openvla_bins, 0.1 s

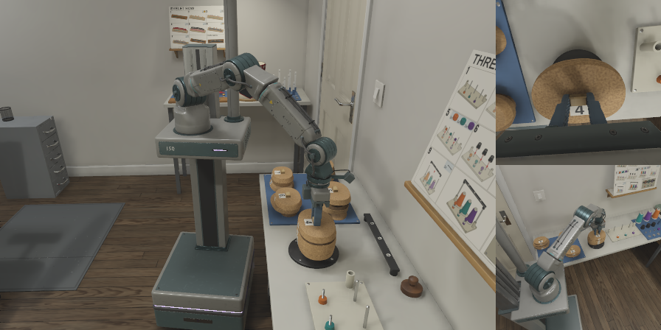R 209 164 1113, 2 91 42, 1 42 -91, 27. Base. Camera 740, -2 -91 -42

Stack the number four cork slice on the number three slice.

128 130 129 128 128 128 40 128 128 128
